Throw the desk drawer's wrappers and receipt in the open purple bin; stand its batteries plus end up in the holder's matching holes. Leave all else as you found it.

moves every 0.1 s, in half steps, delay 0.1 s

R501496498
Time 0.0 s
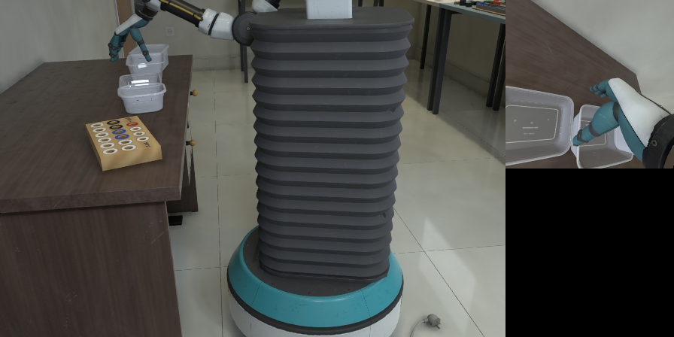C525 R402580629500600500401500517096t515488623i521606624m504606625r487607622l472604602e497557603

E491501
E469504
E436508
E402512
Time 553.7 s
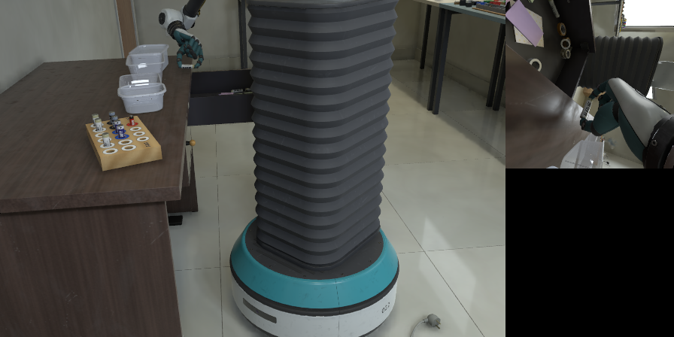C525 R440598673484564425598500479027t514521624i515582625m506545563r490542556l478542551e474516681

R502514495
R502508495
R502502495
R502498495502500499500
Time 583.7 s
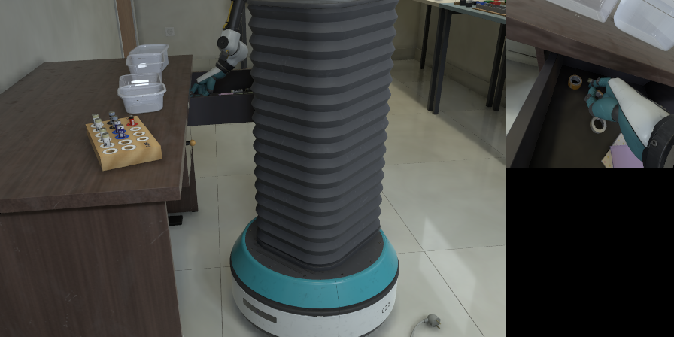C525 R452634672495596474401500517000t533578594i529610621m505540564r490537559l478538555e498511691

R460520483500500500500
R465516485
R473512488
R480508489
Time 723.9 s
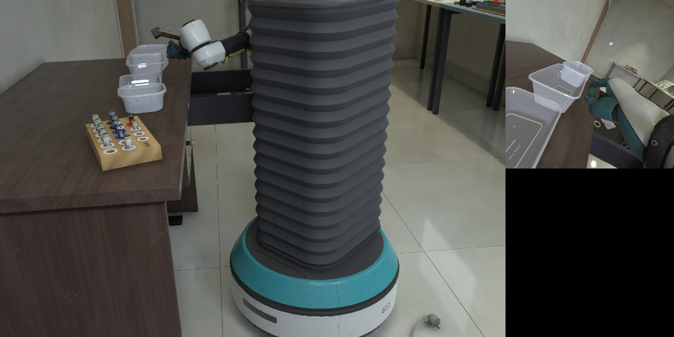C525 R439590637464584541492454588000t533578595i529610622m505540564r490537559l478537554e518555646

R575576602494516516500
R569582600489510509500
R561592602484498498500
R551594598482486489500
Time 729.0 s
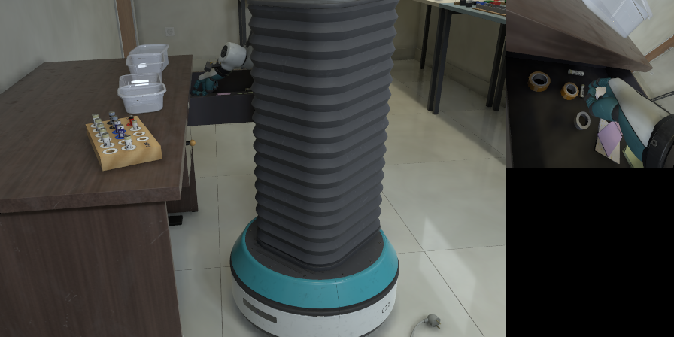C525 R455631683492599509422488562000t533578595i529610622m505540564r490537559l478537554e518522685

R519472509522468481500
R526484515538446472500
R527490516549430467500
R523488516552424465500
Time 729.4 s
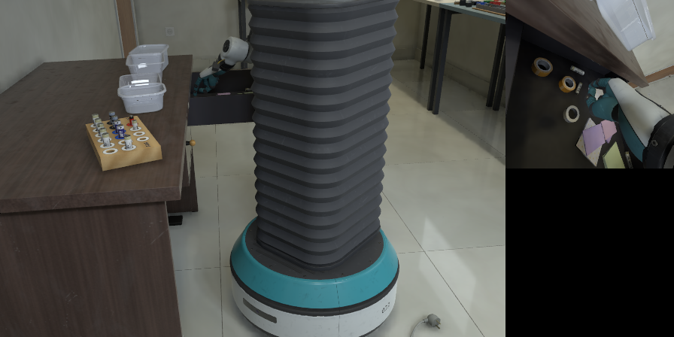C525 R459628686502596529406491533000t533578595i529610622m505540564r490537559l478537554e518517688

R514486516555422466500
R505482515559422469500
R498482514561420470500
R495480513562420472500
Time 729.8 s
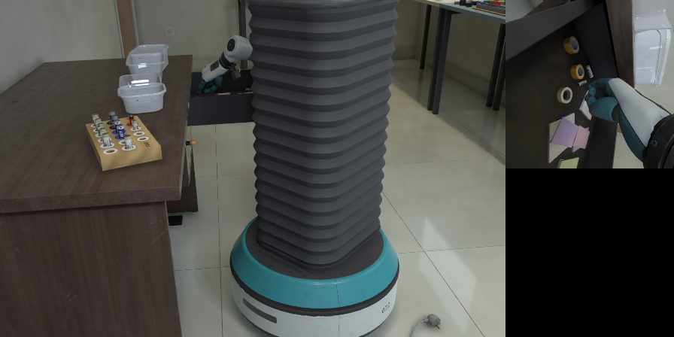C525 R460625691496578563402510481000t533578595i529610622m505540564r490537559l478537554e519515688

R491480513564422471500
R490480511564422471500
R487482510564424471500
R487482510566424472500
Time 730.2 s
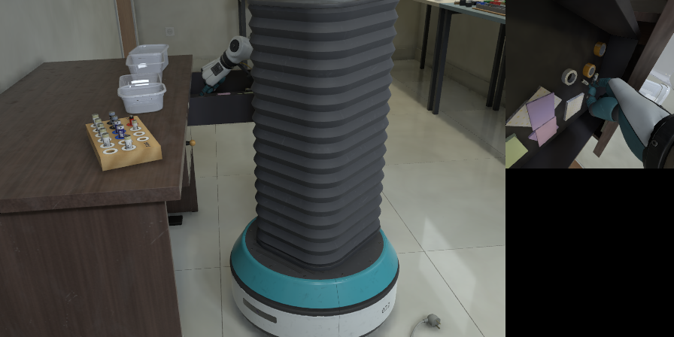C525 R457620694465545582432548445000t533578595i529610622m505540564r490537559l478537554e518514689

R485482511568426476500
R485484511570426475500
R488486512571428477500
R488488512573428478500
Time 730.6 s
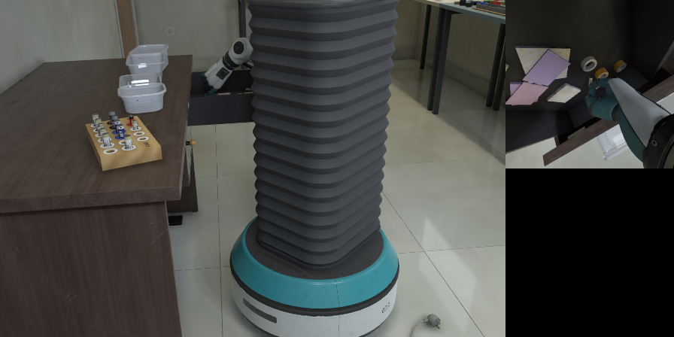C525 R453617696435519573465578448000t533578595i529610622m505540564r490537559l478537554e518515689

R490490511574430480500
R492492510571436481500
R496492506549456487500
R498494501
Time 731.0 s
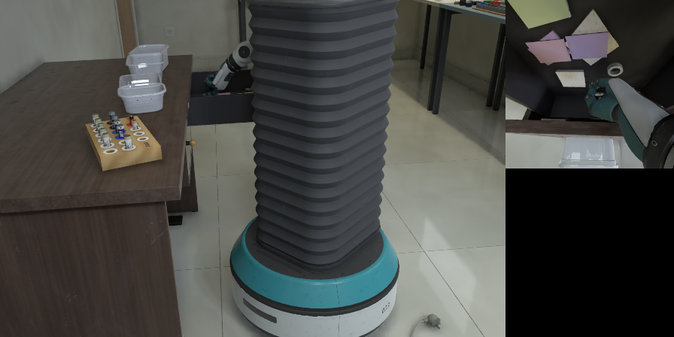C525 R451615698411501545491597479000t533578595i529610622m505540564r490537559l478537554e518516688

hold
R499496498500500500500
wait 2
R495498502530476493500
R491500509560452486500
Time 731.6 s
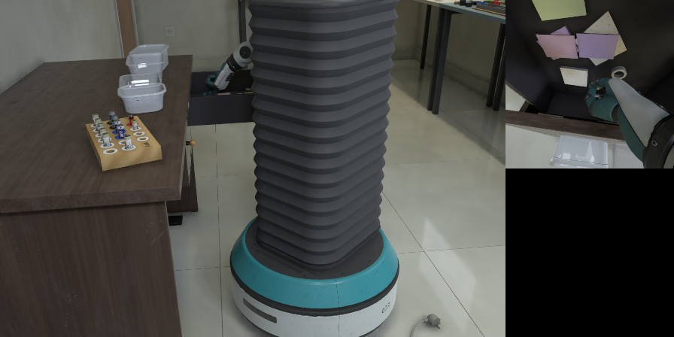C525 R450615698408500539494599486000t533578595i529610622m505540564r490537559l478537554e518516688

R492504510578436483500
R494506511580436482500
R498508510581436481500
R497510508581436481500
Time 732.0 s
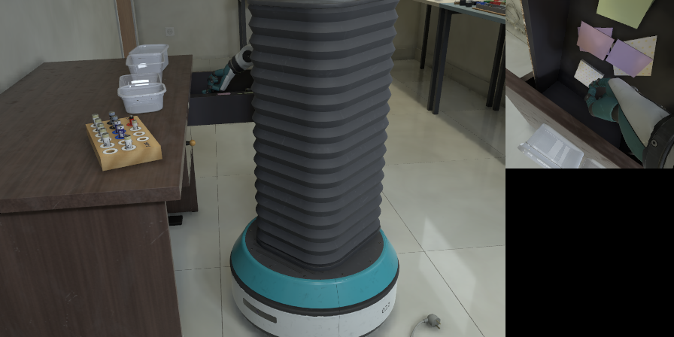C525 R449617699400500502501595531000t533578595i529610622m505540564r490537559l478537554e516519687

R497514508581436481500
R497516508582436483500
R496518506583436485500
R495520504584436486500
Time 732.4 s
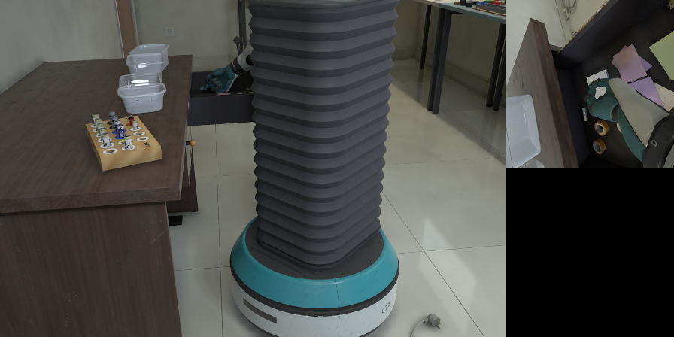C525 R449621699409521465487565575000t533578595i529610622m505540564r490537559l478537554e514522685

R495522502582436487500
R494522501580436488500
R493524499581434490500
R489524496582434492500
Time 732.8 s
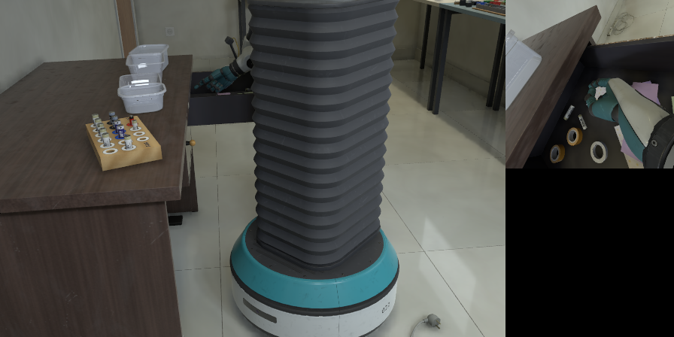C525 R448628699434556450449516585000t533578595i529610622m505540564r490537559l478537554e509526683

R486524493581434494500
R481524491580434497500
R475522487577434500500
R468518488571436503500
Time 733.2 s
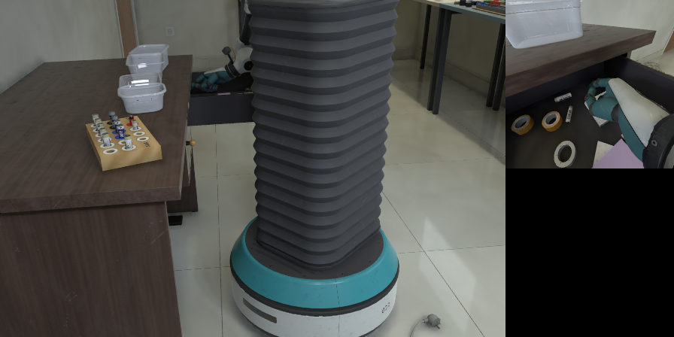C525 R446635699456582463417479552000t533578595i529610622m505540564r490537559l478537554e503531679

R468510488561446503500
R471506489550456504500
R478500490537468505500
R482496490524478505500
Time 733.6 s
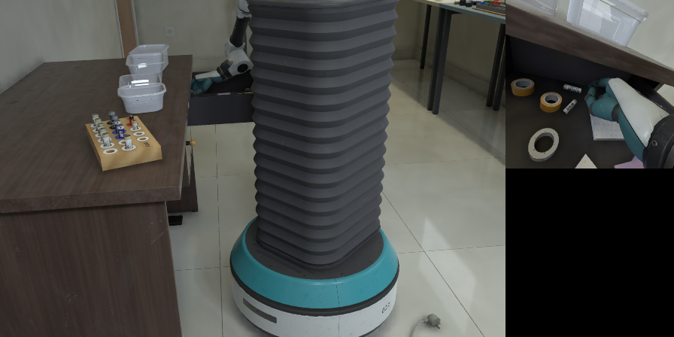C525 R440637698462591481408465514000t533578595i529610622m505540564r490537559l478537554e497533676

R490496493512488503500
hold
hold
hold
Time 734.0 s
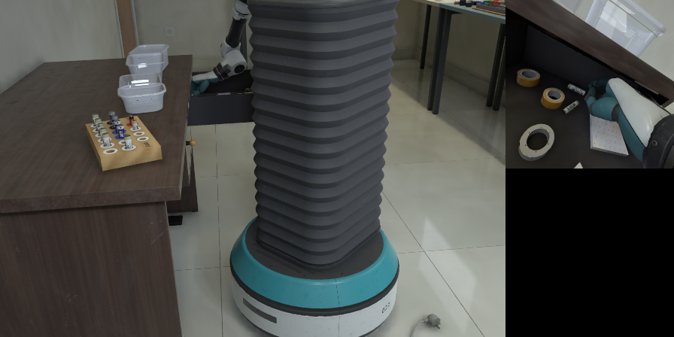C525 R439638698462591484407463507000t533578595i529610622m505540564r490537559l478537554e495534675

hold
R501494497502500499500
hold
hold
hold
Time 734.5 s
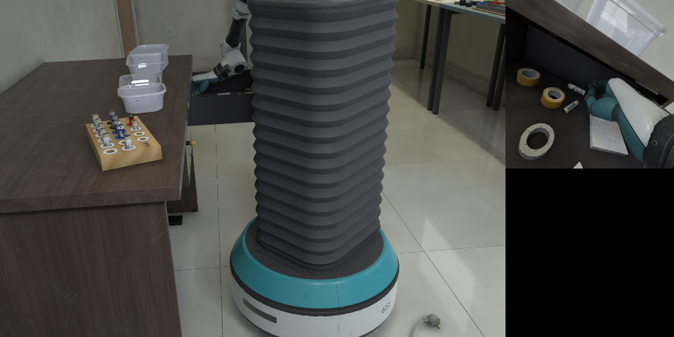C525 R439638698462591484407463507000t533578595i529610622m505540564r490537559l478537554e496534675

hold
hold
R502492495
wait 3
R495502474518500501500
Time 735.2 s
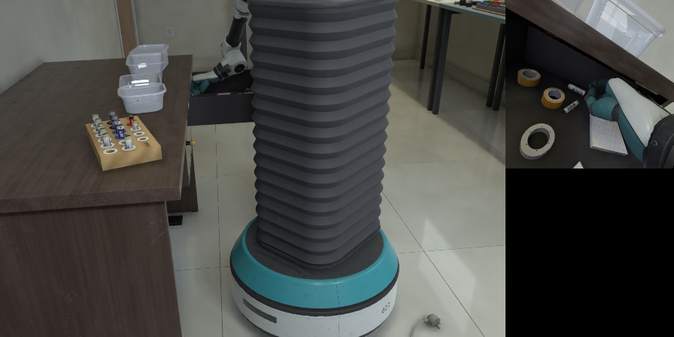C525 R439637698462591484407463507000t533578595i529610622m505540564r490537559l478537554e496533676

R489512452535498500500
R489518450530498499500
R489516470
R490514487
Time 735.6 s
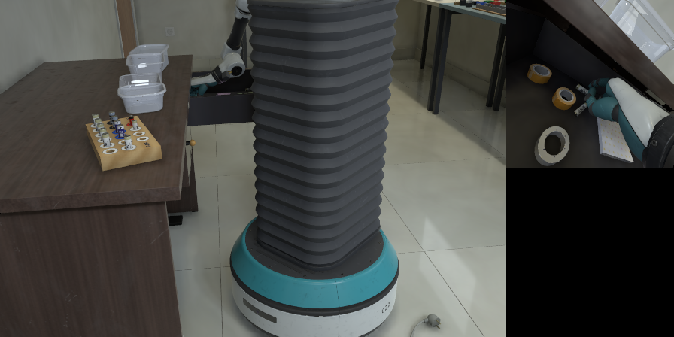C525 R437641691462593499407462500000t533578595i529610622m505540564r490537559l478537554e499533677

R496512495
R505506498
R516498497i500501499
R527494497
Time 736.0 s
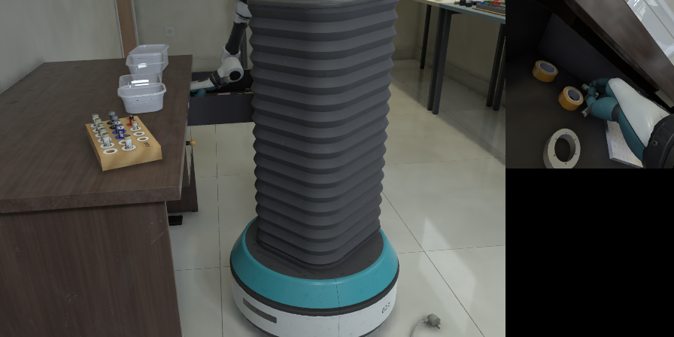C525 R437643691462593499407462500000t533578595i529612621m505540564r490537559l478537554e499535675

R531494497i500498500
R527498497i500498501
R523498496
R516494497
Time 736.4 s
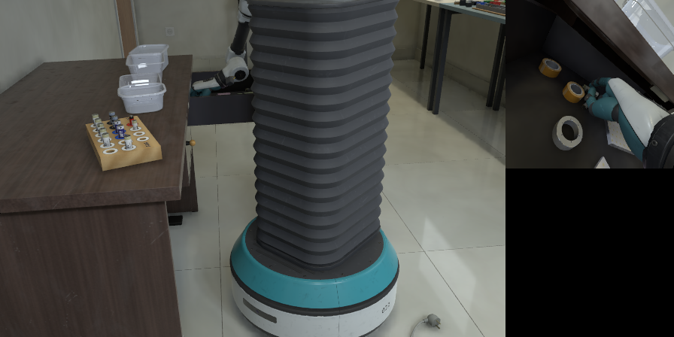C525 R442643690462593499407462500000t533578595i529611621m505540564r490537559l478537554e502535676

R510486498
R505478498
R507472497
R512468497
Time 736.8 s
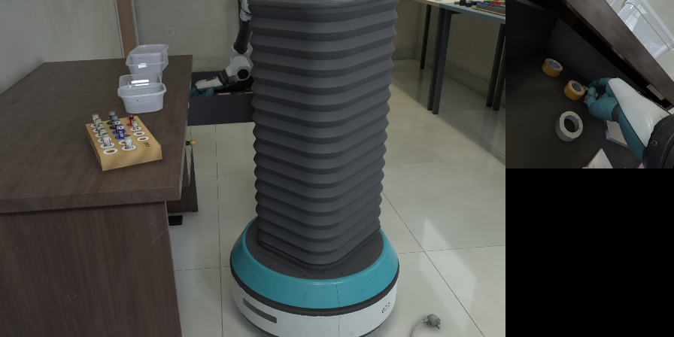C525 R444641690462593499407462500000t533578595i529610622m505540564r490537559l478537554e504531679

R512466497
R508474499
hold
hold
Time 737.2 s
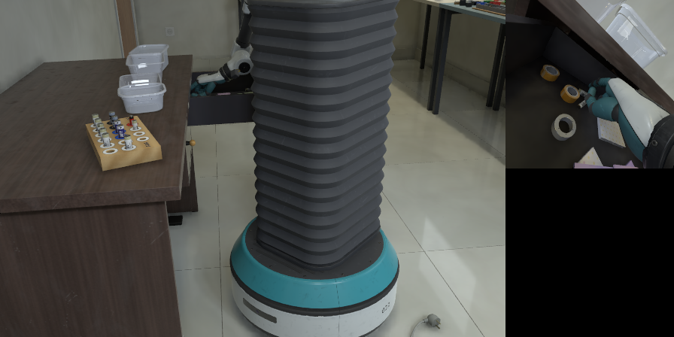C525 R446636691462593499407462500000t533578595i529610622m505540564r490537559l478537554e506526682

hold
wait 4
R499498498
hold
hold
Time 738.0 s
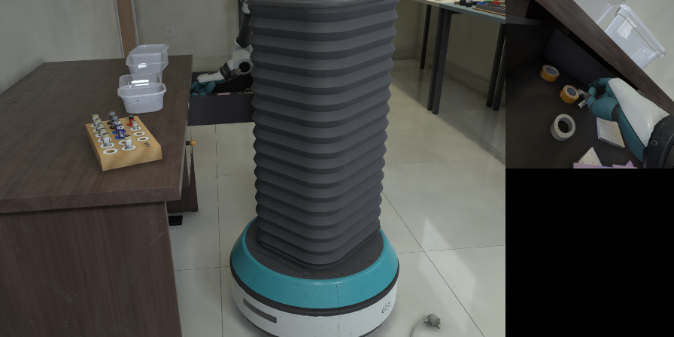C525 R446636691462593499407462500000t533578595i529610622m505540564r490537559l478537554e506527682

hold
R528494503497500499500
R552490507489498496500
R562484505471500489500
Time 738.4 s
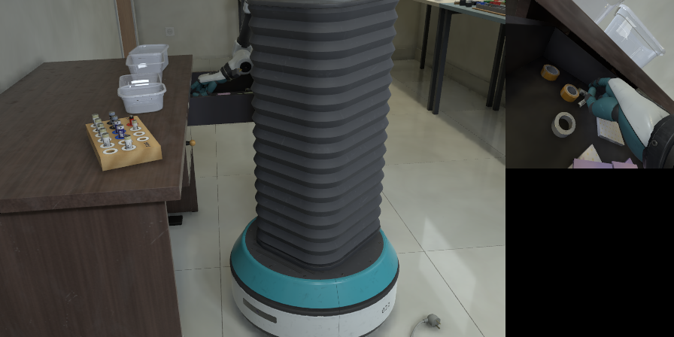C525 R450636691463593497407463500000t533578595i529610622m505540564r490537559l478537554e508526683

R548480498454502481500
R512488488459500472500
R480498480474494468500
R465506481494492472500
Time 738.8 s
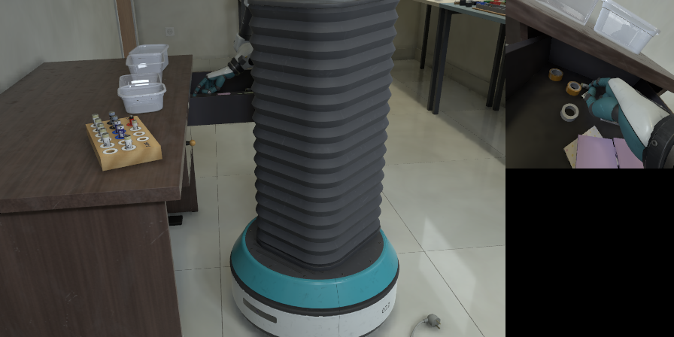C525 R455634689478594473402479507000t533578595i529610622m505540564r490537559l478537554e504521686

R467506486504492479500
R481502493
R493498494503498497500
R501496497
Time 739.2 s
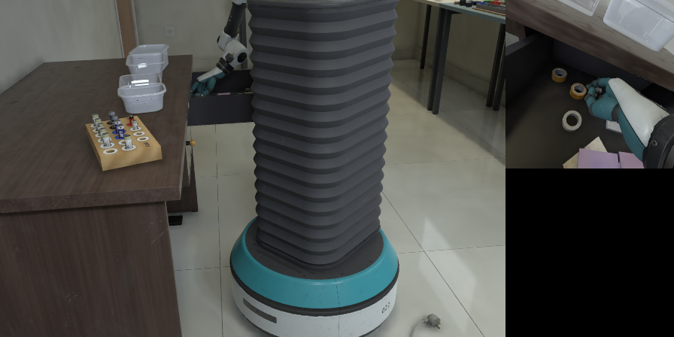C525 R451636688488596474401488503000t533578595i529610622m505540564r490537559l478537554e499519687

hold
hold
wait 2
R490504483
R479512468
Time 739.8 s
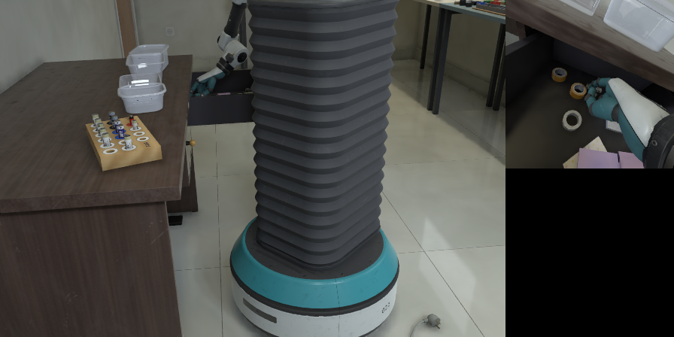C525 R450637686488596474401488503000t533578595i529610622m505540564r490537559l478537554e499519686

R478518466
R485518476
R495514489
R500508496
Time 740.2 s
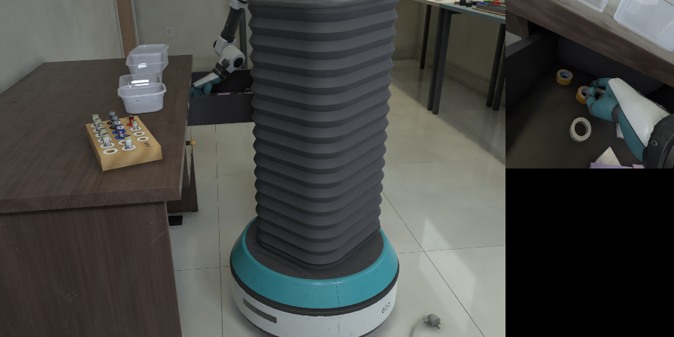C525 R447641682488596474401488503000t533578595i529610622m505540564r490537559l478537554e497524684

R500502504
R499498512
R497496519
R496496526
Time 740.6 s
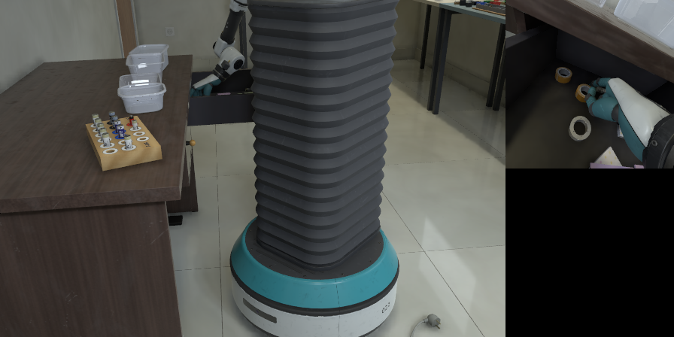C525 R447641685488596474401488503000t533578595i529610622m505540564r490537559l478537554e497525683

R495496528
R496496526
R496496521
R498494516
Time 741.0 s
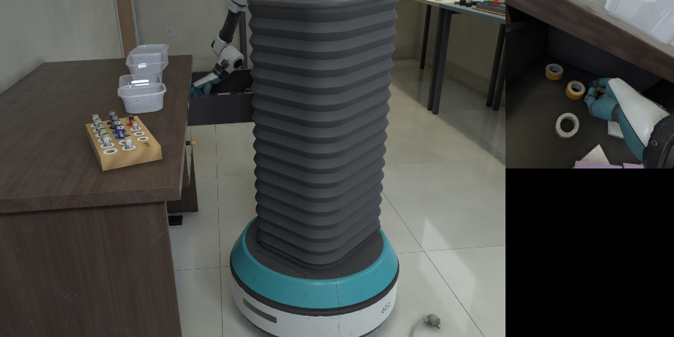C525 R446641691488596474401488503000t533578595i529610622m505540564r490537559l478537554e495527681

R500492509
R499488503
R499480498
R501472497
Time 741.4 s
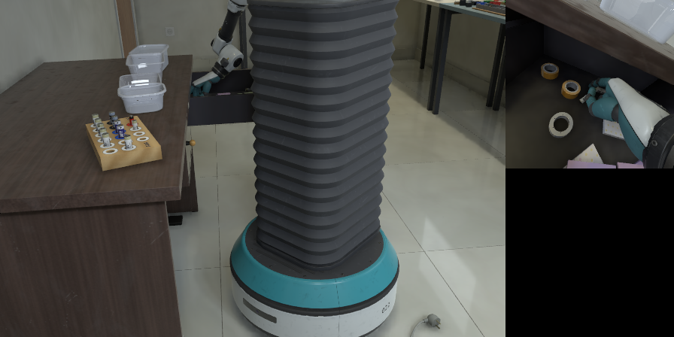C525 R446639692488596474401488503000t533578595i529610622m505540564r490537559l478537554e495525682

R501466497
R501464497
R501472497
hold
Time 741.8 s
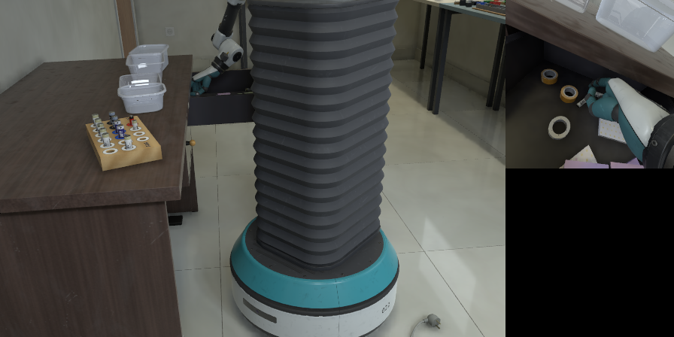C525 R446635692488596475401488503000t533578595i529610622m505540564r490537559l478537554e495519686

hold
hold
hold
R501482497499504498500
R504470498495512498500
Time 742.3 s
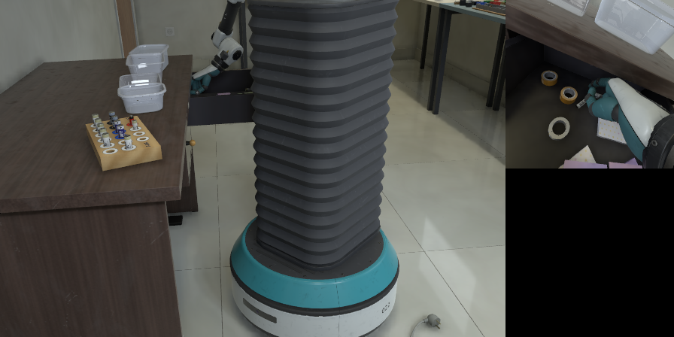C525 R446634692488596474401489504000t533578595i529610622m505540564r490537559l478537554e495518687

R509472505483536492500
R510484508468562488500
R513490514457580487500
R518494516451588489500
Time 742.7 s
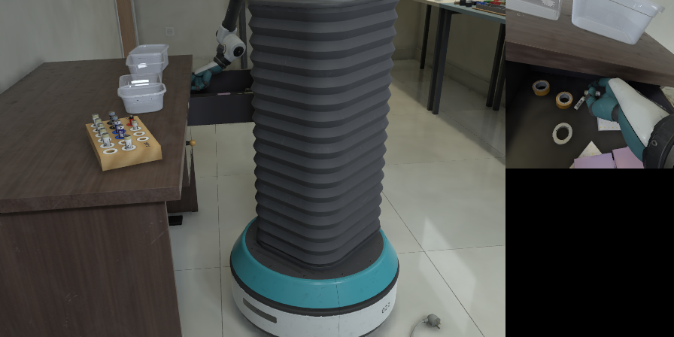C525 R448631694481590460411502546000t533578595i529609622m505540564r490537559l478537554e498514689

R517490519447590495500
R515486519445590500500
R513480520446588507500
R513478518443588510500
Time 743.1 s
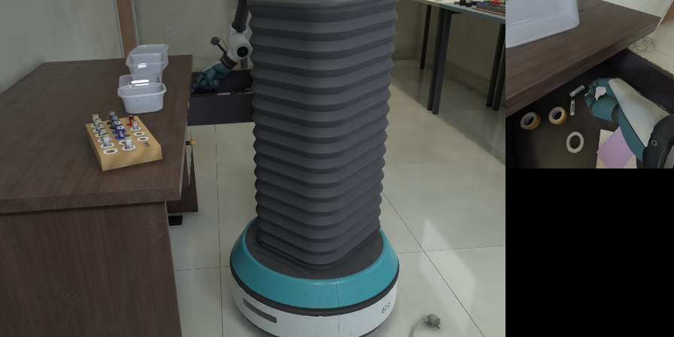C525 R450628698452572450451526583000t533578595i529609622m505540564r490537559l478537554e504514690

R513478518445586514500
R513478518442586517500
R512478517442584522500
R510478517443582524500
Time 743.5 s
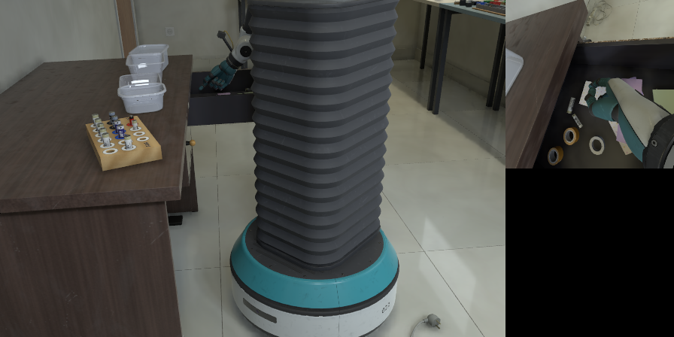C525 R451624702422549461491553584000t533578595i529609622m505540564r490537559l478537554e511514690

R510476517443582525500
R512478517442582528500
R512480517444582532500
R511482515443582534500
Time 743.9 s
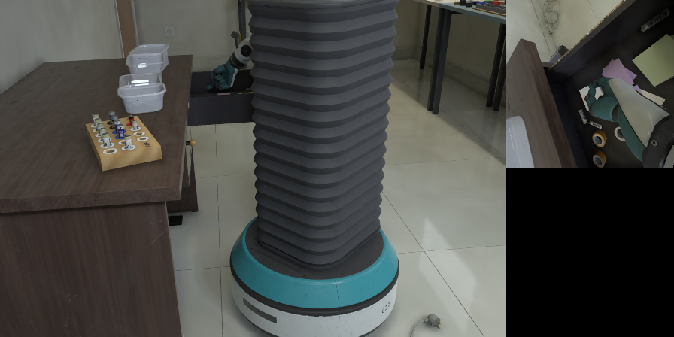C525 R452619707403524496518582555000t533578595i529609622m505540564r490537559l478537554e516514689

R510482513444580536500
R512484512447578537500
R515486513447580539500
R516490510447578539500
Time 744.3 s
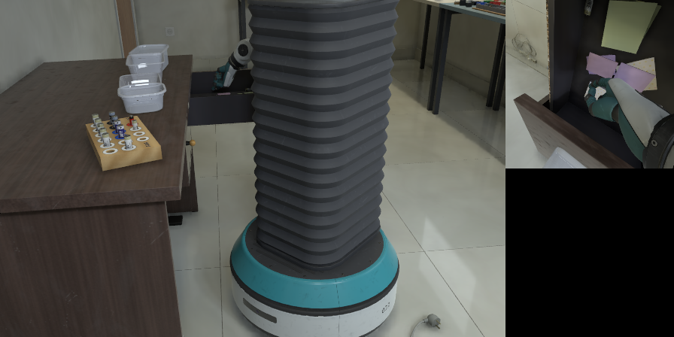C525 R455616713413506549510599506000t533578595i529609622m505540564r490537559l478537554e518515689

R518492510448578541500
R518494511449580543500
R520496511453582543500
R522496510456582544500
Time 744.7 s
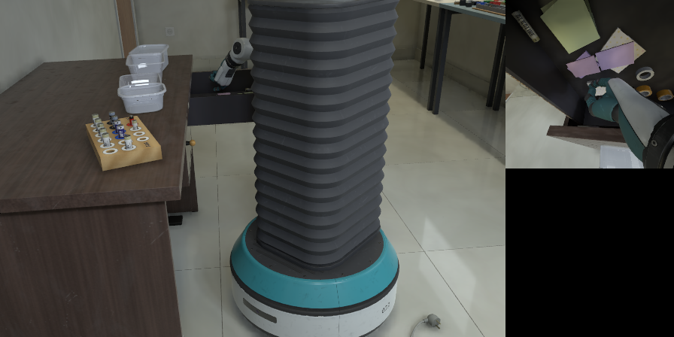C525 R461616717449509585476594475000t533578595i529609622m505540564r490537559l478537554e519515689

R526498508461584544500
R528500509465584544500
R532502508468586545500
R535502510473588547500
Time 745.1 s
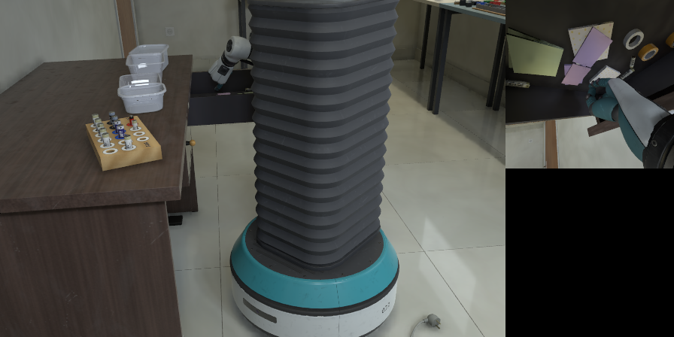C525 R468617719498524597436574480000t533578595i529609622m505540564r490537559l478537554e517515689

R540500511479588547500
R542500510483588545500
R545500508487590545500
R548500509495592546500
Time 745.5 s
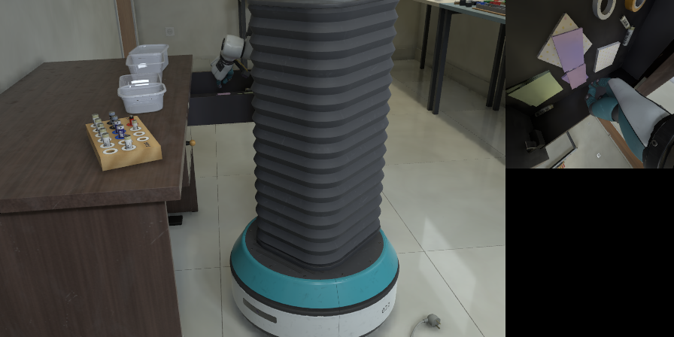C525 R478618721543541581416550520000t533578595i529609622m505540564r490537559l478537554e514514689

R550500508501592546500
R552498507504592544500
R553496507511592543500
R554494508516590541500
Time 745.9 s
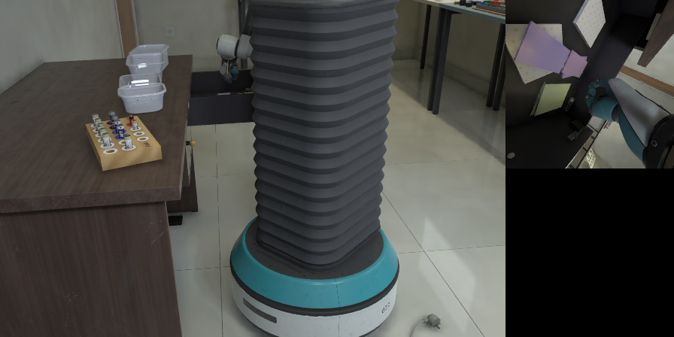C525 R490619722569556547433524570000t533578595i529609622m505540564r490537559l478537554e511513690

R553492507522586538500
R552490507526582534500
R545490506526570528500
R536490506523556522500
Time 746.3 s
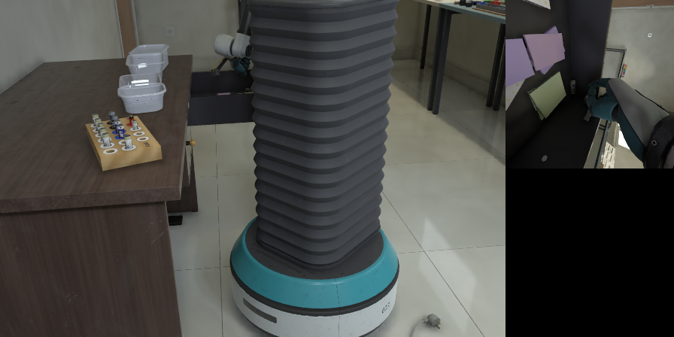C525 R499619722572567520474500597000t533578595i529609622m505540564r490537559l478537554e508512690

R526492504518540516500
R518492501512528512500
R508494499507516506500
hold
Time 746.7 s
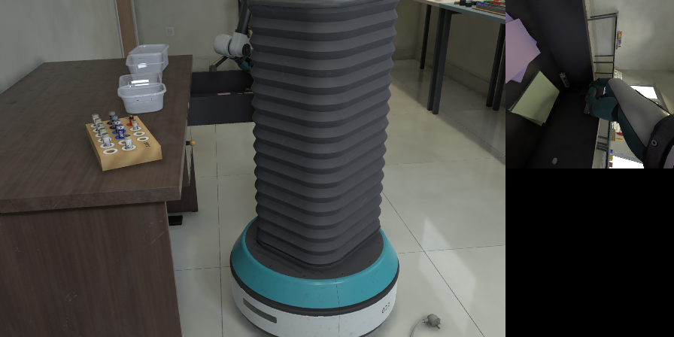C525 R502618723570570512491491599000t533578595i529609622m505540564r490537559l478537554e507512691

hold
hold
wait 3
R488516499
R478536499
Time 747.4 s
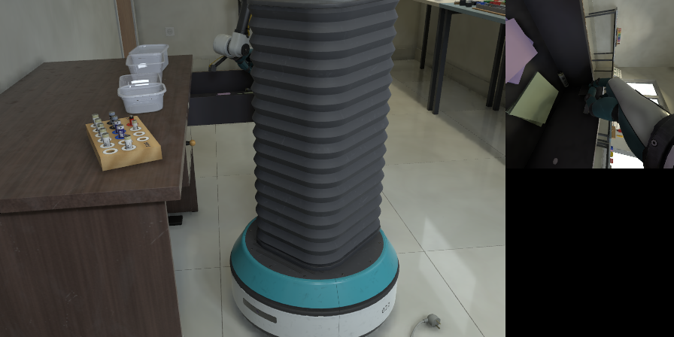C525 R502618723570570513491491599000t533578595i529609622m505540564r490537559l478537554e507513690

R472546497
R477542497
R483538497
R488538497
